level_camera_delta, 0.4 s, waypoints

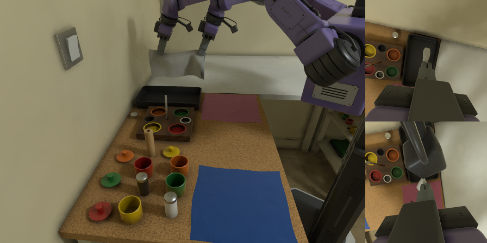R 72 291 980, -33 94 11, 11 -8 99, 2. L -103 293 999, -33 94 12, 12 -9 99, 2. Base. Camera 532, -1 55 84, 100 3 0

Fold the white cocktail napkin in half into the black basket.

R504497496500500501501 L503496497501500501501 B499500500
